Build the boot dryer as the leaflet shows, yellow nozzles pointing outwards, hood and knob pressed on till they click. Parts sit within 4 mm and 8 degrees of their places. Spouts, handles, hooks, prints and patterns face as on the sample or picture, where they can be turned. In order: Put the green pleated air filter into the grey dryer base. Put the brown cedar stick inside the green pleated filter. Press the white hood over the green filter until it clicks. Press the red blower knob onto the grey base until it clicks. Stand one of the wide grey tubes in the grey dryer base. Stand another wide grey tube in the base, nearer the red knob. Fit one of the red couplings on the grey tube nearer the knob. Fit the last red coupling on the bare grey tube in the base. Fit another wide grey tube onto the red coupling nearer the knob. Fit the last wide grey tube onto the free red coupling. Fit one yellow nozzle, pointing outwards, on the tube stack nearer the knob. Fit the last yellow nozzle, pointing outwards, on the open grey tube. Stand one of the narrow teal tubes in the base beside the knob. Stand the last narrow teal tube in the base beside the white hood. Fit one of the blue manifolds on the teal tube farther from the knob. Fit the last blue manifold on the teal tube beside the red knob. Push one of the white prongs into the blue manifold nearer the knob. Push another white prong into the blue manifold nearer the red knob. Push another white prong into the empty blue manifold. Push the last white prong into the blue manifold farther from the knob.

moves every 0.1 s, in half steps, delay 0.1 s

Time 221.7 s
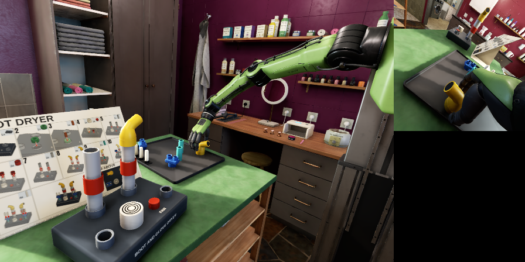C517 R516594498500600500439500421059t515510624i521583625m504584626r487584622e572501487

R500520500500514500500
R500514500500512500500
R500510500500510500500
R500510500500506500500
hold
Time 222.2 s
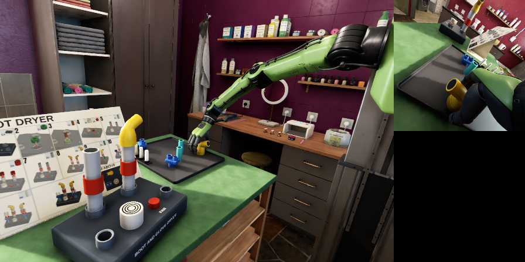C517 R516598498501600500430500429059t514510624i521583625m504584626r487584622e574503487

hold
R500510500500502500500
R500510500500504500500
R502510501t501501501
hold
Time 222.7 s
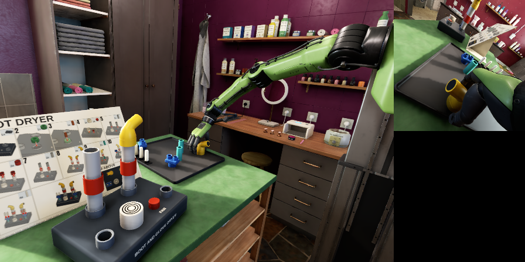C517 R515598498501600502428502431059t514509624i521583625m504584626r487584622e574503487

hold
R502510501496500503500t501505500i500495500m500495500r500495500
hold
Ri500495500m500495500r500495500
Rt500505500i500495500m500494500r500495500
Ri500495500m500494500r500495500
Ri500495500m500494500r500495500
